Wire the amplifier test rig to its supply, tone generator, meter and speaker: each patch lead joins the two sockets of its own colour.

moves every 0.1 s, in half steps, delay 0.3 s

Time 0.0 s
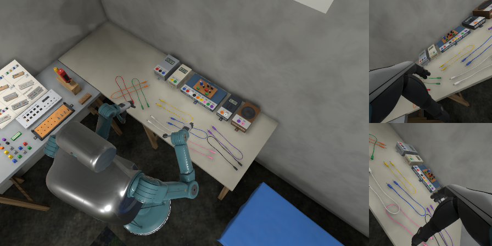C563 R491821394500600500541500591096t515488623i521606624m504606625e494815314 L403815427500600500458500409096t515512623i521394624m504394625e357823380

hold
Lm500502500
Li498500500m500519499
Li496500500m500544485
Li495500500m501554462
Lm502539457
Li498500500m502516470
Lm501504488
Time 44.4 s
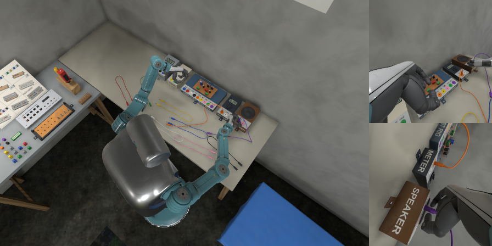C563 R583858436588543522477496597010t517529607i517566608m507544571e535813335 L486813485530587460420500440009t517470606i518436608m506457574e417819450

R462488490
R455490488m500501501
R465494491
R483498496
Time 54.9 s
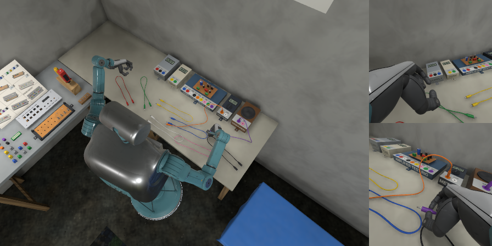C563 R531868421454589507542514590001t518535606i519557608m506544567e516838332 L397813506544587477453500412009t517470606i518436608m506457574e350819444

R501464565495486449500m500501498
R497468564495488449500
R496470559496488447500
R495470558495486446500
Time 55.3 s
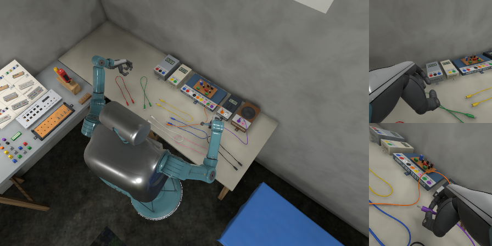C563 R533858431479598502538507592000t518535606i518557608m506544564e520835341 L397813506544587477453500412009t517470606i518436608m506457574e350819444

R495472558495486446500
R498472558495486446500
R499474557495486449500t501508496i502492495m500500499
R502476557495486449500t500507497i501493496
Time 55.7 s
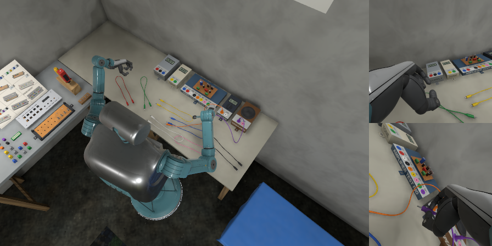C563 R533852443518598498530497595001t518535606i518557608m506545563e521831354 L397813506544587477453500412009t517470606i518436608m506457574e350819444

R504478560495486446500t500508497i501492496
R510480563496486447500t500507497i501493496
R515486566496486450500t501508496i502492495
R518508566495488454500t501509495i502490494
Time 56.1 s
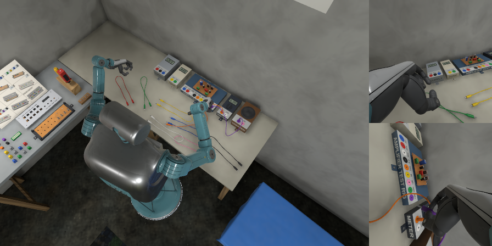C563 R535846455553584497518492598001t518535606i519556608m506545563e520827365 L397813506544587477453500412009t517470606i518436608m506457574e350819444

R520536559496490461500t500511494i502489493
R513562536499494477500t501512493i503488492
R505574512501496492500t501514492i503486491
R500570500t501515491i503485490
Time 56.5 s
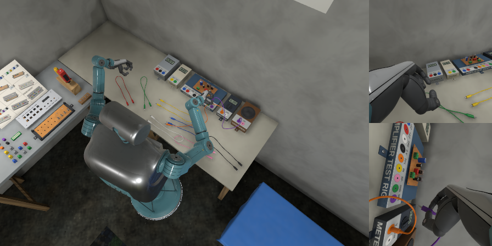C563 R539843469581559501506491599001t518535606i519556608m506545562e516823375 L397813506544587477453500412009t517470606i518436608m506457574e350819444

R499554498t501512493i503488493
R499530498t500507496i501492496
Ri501493496
Rt500507497
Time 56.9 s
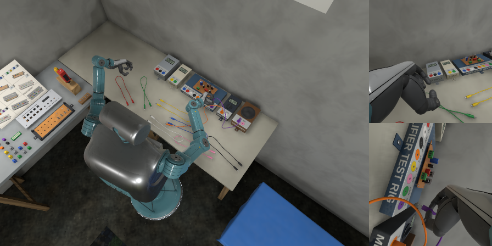C563 R541857474587550503502492600000t518536606i519556608m506545562e510825378 L397813506544587477453500412009t517470606i518436608m506457574e350819444

hold
hold
hold
hold
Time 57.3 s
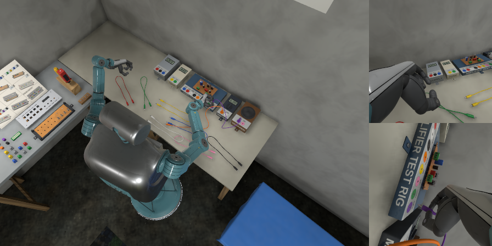C563 R541859474586550503501492600000t518535606i518556608m506545562e510825378 L397813506544587477453500412009t517470606i518436608m506457574e350819444

hold
hold
R500510494499500490500
R501516489498500483500
R495514486499500487500
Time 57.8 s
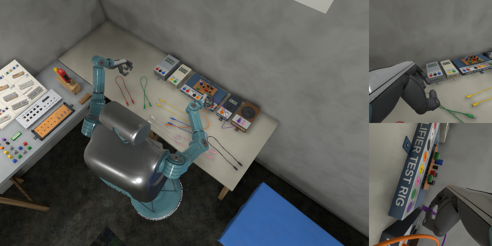C563 R541859474586551503501492600000t518535606i518556608m506545562e510825378 L397813506544587477453500412009t517470606i518436608m506457574e350819444

R490506485
R492502488
R496502493
hold
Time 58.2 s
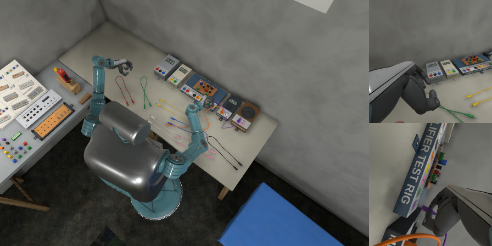C563 R540861472590543503501492600000t518535606i518556608m506545562e509827376 L397813506544587477453500412009t517470606i518436608m506457574e350819444

hold
hold
hold
hold
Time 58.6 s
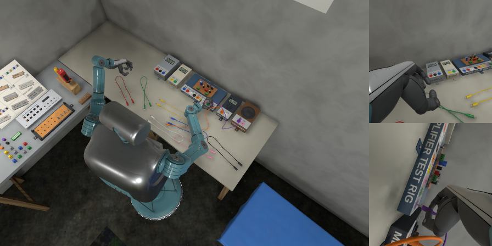C563 R540862470590543503501492600000t518535606i518556608m506545562e510827375 L397813506544587477453500412009t517470606i518436608m506457574e350819444

R499502498
R497504500
R499510498
R500514500
R500510500
hold
Rt501509495i502491495
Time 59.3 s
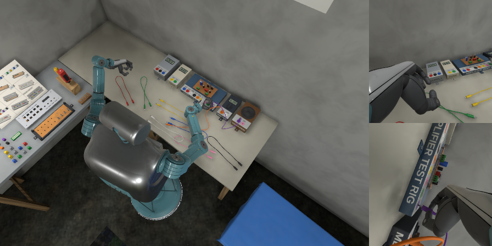C563 R539863470590543503501492600000t518535606i518556608m506545562e509828375 L397813506544587477453500412009t517470606i518436608m506457574e350819444

Rt501511494i502490494
Rt501512494i502488493
Rt502516491i504485490m500500501
R500504500t503524483i503477482
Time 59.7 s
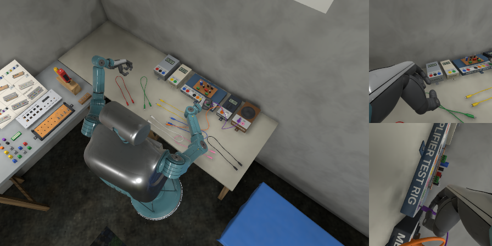C563 R539864470590543503501492600000t518535606i519556608m506545562e509828375 L397813506544587477453500412009t517470606i518436608m506457574e350819444

R497506500t505527480i503474478
R497508500t505526481i506475479
R497514500t504524484i505477482m500500499
R497518497t505524483i506476481
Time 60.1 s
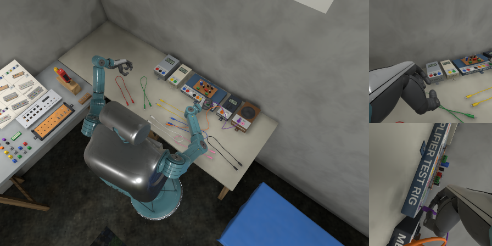C563 R539864470590543503501492600000t516536606i519557609m506545563e508828375 L397813506544587477453500412009t517470606i518436608m506457574e350819444

R498524494t505526481i506474479
R499528496t506527479i507473477
R499530496
hold
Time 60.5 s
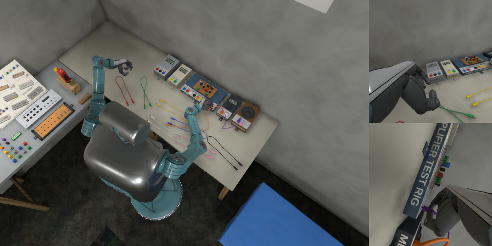C563 R539866470590543503501491600000t516537606i518557609m506545562e508828375 L397813506544587477453500412009t517470606i518436608m506457574e350819444

hold
hold
R500516494
R500506494
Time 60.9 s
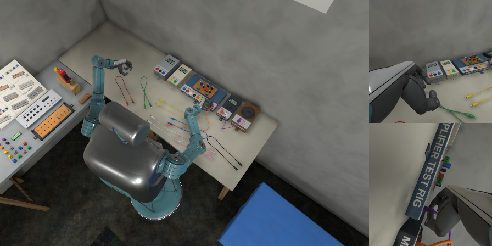C563 R539867470590543503501491600000t514538606i518557609m506545562e507828376 L397813506544587477453500412009t517470606i518436608m506457574e350819444

R500500494
R500494494
R499496496
R499500496
hold
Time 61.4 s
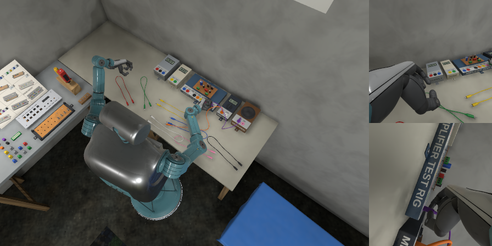C563 R539867470590543503501492600000t515538606i518557610m506545562e507829375 L397813506544587477453500412009t517470606i518436608m506457574e350819444

hold
Rt504521485i505477483
Rt502508496i502491496
Rt500499500i500501500
Rt500499500
Rt500498500i499501500
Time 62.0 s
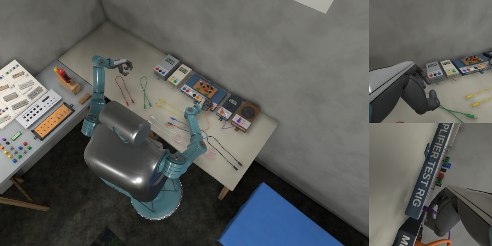C563 R539866470590543503501492600000t516538606i518557610m506545562e507828375 L397813506544587477453500412009t517470606i518436608m506457574e350819444

Rt500497500i500501499
Rt500494500i499504499m500499502
Rt501493500i500506498m500499506
Ri500505497
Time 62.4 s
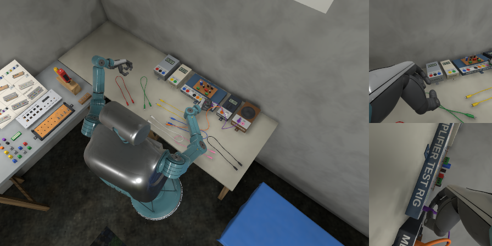C563 R538866470590543503501492600001t516537606i518560610m506545562e507829375 L397813506544587477453500412009t517470606i518436608m506457574e350819444

Rt501498500i500501498m500500506
Rt501500500i500499500m500500506
R496492501
R493486501i500499500
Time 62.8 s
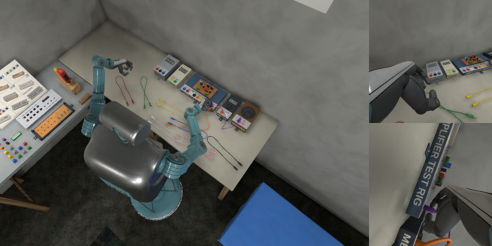C563 R539867470590543503501492600010t516530606i518566608m506544567e508829375 L397813506544587477453500412009t517470606i518436608m506457574e350819444

R480484499i500499500m500500502
R467486499e495500504
R456490498
R457492500
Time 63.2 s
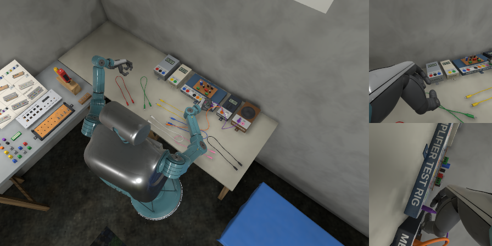C563 R538865470590543503501492600010t517530606i518565608m506544573e508829375 L397813506544587477453500412009t517470606i518436608m506457574e350819444

R470496499
hold
hold
hold
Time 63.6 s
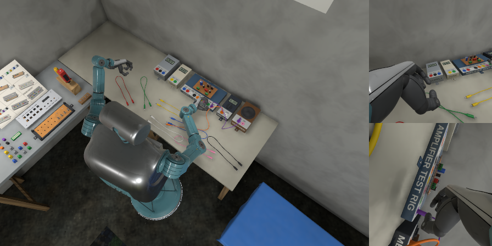C563 R530863470590543503501492600009t517530606i518565608m506544574e506829375 L397813506544587477453500412009t517470606i518436608m506457574e350819444

R500466500
R500430500
R501406502
R503408500
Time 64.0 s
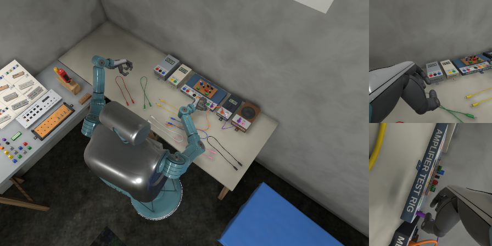C563 R529860470590543503501492600009t517530606i518565608m506544574e506829375 L397813506544587477453500412009t517470606i518436608m506457574e350819444

R500438500
hold
hold
hold
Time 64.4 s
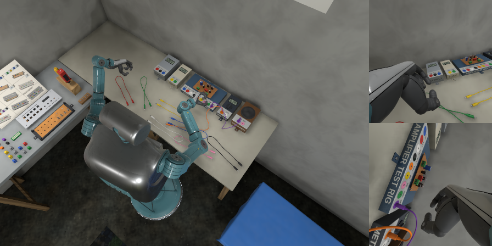C563 R529843470590544503501492600009t517530606i518565608m506544574e510826376 L397813506544587477453500412009t517470606i518436608m506457574e350819444

hold
R489504499504500505500e503498503
R472512501508500512500e498500501
R452522500514502522500e492506499
R431532497519502531500e485510498
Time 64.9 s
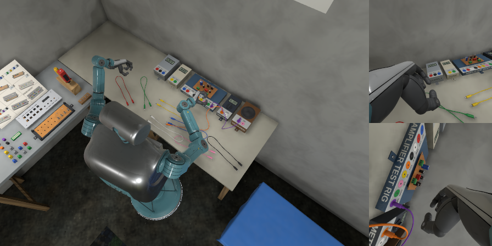C563 R528843470590544503501491600009t517530606i518565608m506544574e510826376 L397813506544587477453500412009t517470606i518436608m506457574e350819444

R411538495524502537500e483514496
R394540491527504546500e479516494
R378544485529506554500e475518493
R368542477530508562500e474518491
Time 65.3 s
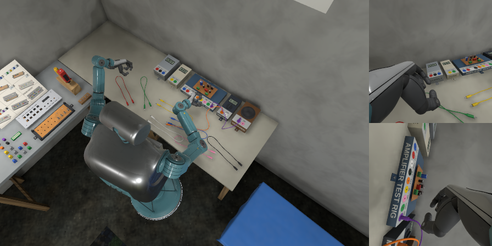C563 R517849469581558508504481598009t517530606i518565608m506544574e508827376 L397813506544587477453500412009t517470606i518436608m506457574e350819444

R360540471527510567500e471518491
R356536463524512570500e471518491
R356532456522514571500e470518489
R362526448516518571500e470518489
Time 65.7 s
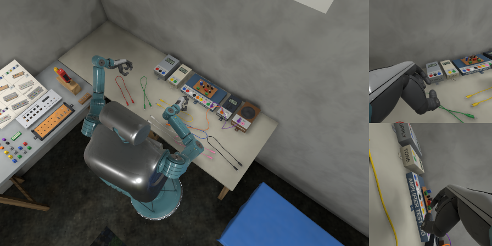C563 R489858466553583520520465592009t517530606i518565608m506544574e503831375 L397813506544587477453500412009t517470606i518436608m506457574e350819444

R370518446512518569500e471516491
R382510444508520564500e472514490
R396506445506520559500e475512490
R410502449502518551500e478510493
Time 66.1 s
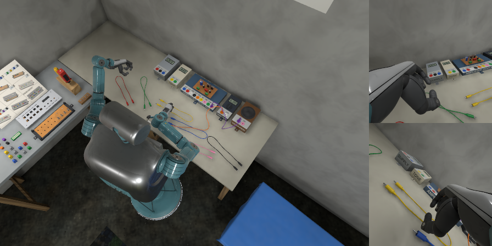C563 R458865457510595530547469583009t517530606i518565608m506544574e497835373 L397813506544587477453500412009t517470606i518436608m506457574e350819444

R426502455500514543500e481508493
R446500465499512533500e485506495
R462498475498508523500e490504495
R478500484499504514500e495502497
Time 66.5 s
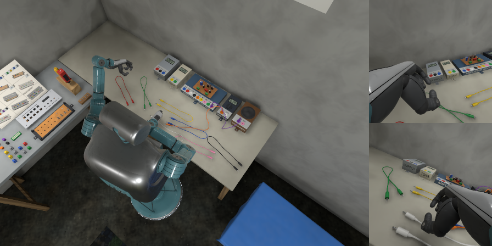C563 R434866445474590535567492573009t517530606i518565608m506544574e490838370 L397813506544587477453500412009t517470606i518436608m506457574e350819444

R492500494500502506500
hold
hold
hold
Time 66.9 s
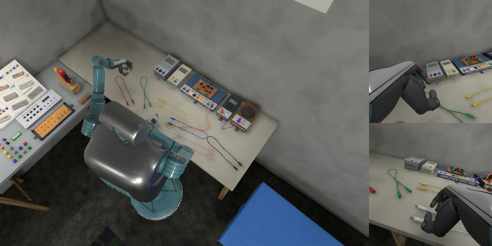C563 R428866441465586536571500571009t517530606i518565608m506544574e489838370 L397813506544587477453500412009t517470606i518436608m506457574e350819444

hold
R491520508500502500500
R482542516
R481552514498502501500e482498510
R487548509e491496511
R494540505
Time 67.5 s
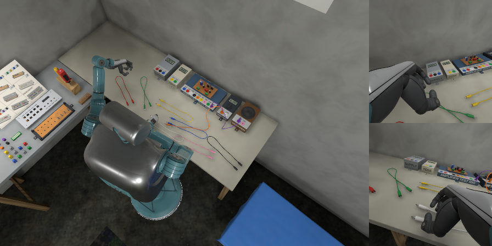C563 R427869442465587536572500570009t517530606i518565608m506544574e488839370 L397813506544587477453500412009t517470606i518436608m506457574e350819444

R497532500
R498518494500494500500
R495510491500488500500
R496508493500490500500
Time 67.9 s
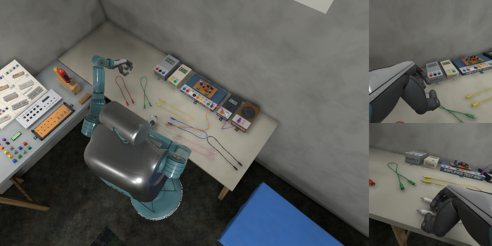C563 R424878444465587536572501569009t517530606i518565608m506544574e485839371 L397813506544587477453500412009t517470606i518436608m506457574e350819444

R497510497
hold
hold
Ri500499500
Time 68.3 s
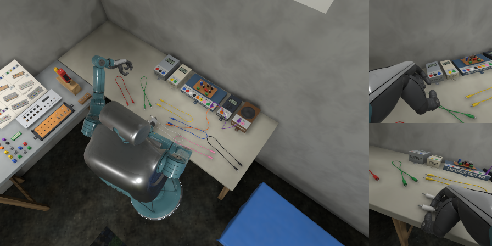C563 R423880443463587534568500573009t517530606i518565608m506544574e486839369 L397813506544587477453500412009t517470606i518436608m506457574e350819444

hold
Rt500502500i500497500
Rt500504501i500495501
hold
